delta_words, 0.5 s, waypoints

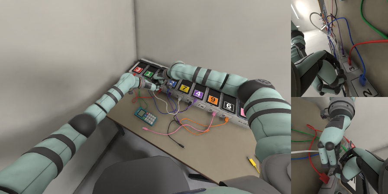R 84 509 462, 2 99 10, -84 -3 54, 1, tips 16 32 90, 15 53 91, 6 38 53. L 76 505 447, 43 59 69, -87 5 50, 1, tips 15 -28 90, 16 -46 90, 5 -37 62. Base. Head -9 46. Camera 1331, 2 82 58, 100 -2 0

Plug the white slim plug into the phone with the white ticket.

R down 1 away 2 tipaway 0 close 1t501512493i502488494m500500500 L right 6 down 1 away 12 close 1t501495498i500503499m500500497 B500500500
